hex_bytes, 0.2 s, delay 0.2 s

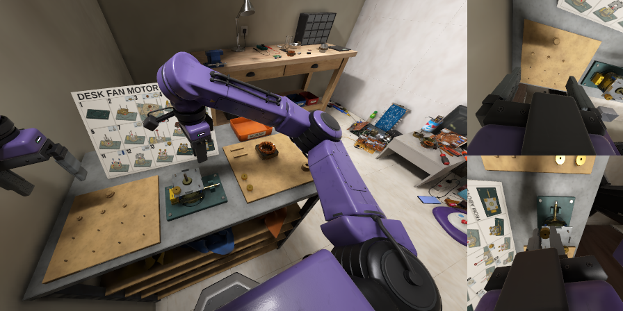R -98 324 318, 0 100 0, 53 0 -85, 21. L -415 299 209, 0 100 0, 92 0 39, 94. Base. Head -23 46. Camera 477, 0 72 70, 100 0 0

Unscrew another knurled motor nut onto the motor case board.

9127497FD8007FED7DFFF800800800800800800000800800800800800
